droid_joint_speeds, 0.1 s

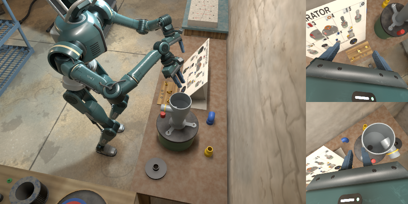R joints 85 28 -69 87 -130 99 69, 613 -167 374, 53 -20 -82, -34 -94 1, 26. L joints 55 26 -35 100 -128 96 9, 556 119 315, 42 -31 -85, -60 -80 0, 100. Torso joints 416. Base. Camera 639 -948 1198, -13 61 -78, 98 20 -1

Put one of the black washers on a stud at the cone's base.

[-0.18, 0.03, -0.05, 0.54, 0.02, -0.13, -0.03, 0.76, 0.00, 0.00, 0.00, 0.00, 0.00, 0.00, 0.00, 0.09, 0.001, 0.000, 0.000, 0.00]
